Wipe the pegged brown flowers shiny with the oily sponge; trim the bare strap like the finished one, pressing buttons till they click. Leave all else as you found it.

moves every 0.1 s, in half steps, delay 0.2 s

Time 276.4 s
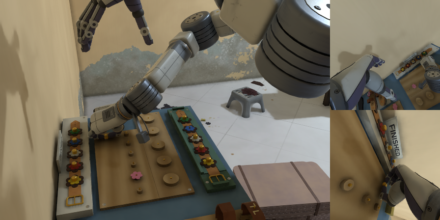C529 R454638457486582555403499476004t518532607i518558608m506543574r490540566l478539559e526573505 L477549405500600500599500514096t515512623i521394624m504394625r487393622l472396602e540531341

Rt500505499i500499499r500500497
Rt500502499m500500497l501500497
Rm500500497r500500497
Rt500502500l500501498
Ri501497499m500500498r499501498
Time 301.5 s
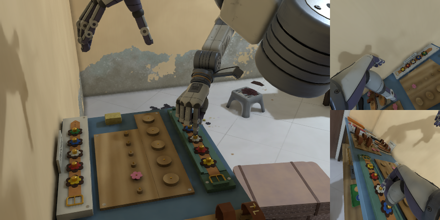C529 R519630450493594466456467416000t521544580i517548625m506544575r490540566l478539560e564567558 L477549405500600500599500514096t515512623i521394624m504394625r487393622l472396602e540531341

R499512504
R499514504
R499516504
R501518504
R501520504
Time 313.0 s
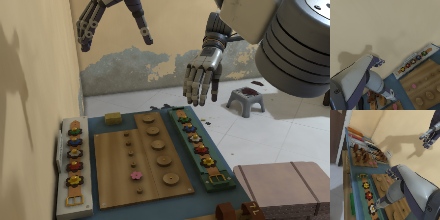C529 R526601443493594466456467416096t515490624i521605624m504603625r487600623l471599605e564564559 L477549405500600500599500514096t515512623i521394624m504394625r487393622l472396602e540531341

hold
hold
hold
hold
hold
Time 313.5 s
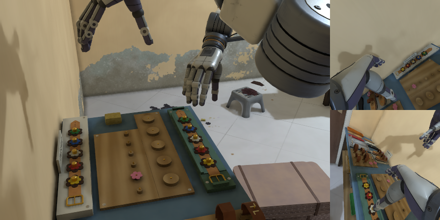C529 R526601443493594466456467416096t515487623i521606624m504606625r487606622l472602604e564564559 L477549405500600500599500514096t515512623i521394624m504394625r487393622l472396602e540531341

hold
hold
hold
hold
hold
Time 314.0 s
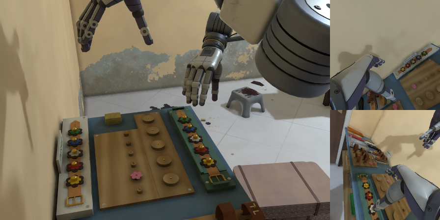C529 R526601443493594466456467416096t515487623i521606624m504606625r487607622l472602604e564564559 L477549405500600500599500514096t515512623i521394624m504394625r487393622l472396602e540531341

done
